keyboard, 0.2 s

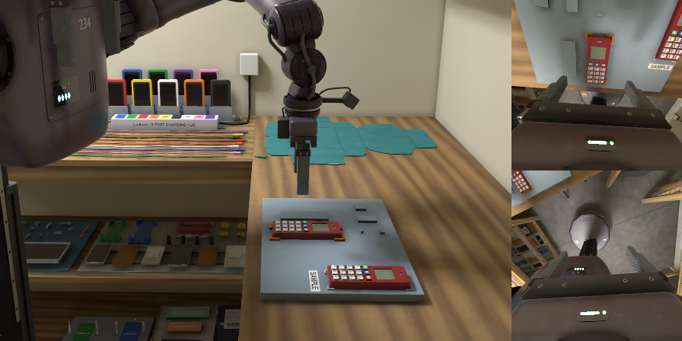R -222 129 889, 0 100 0, -29 0 -96, 110. L 85 400 1150, 0 100 0, -2 0 -100, 110. Base. Camera 530, 0 32 95, 100 0 0

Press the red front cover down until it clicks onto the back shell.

L> a4 r6
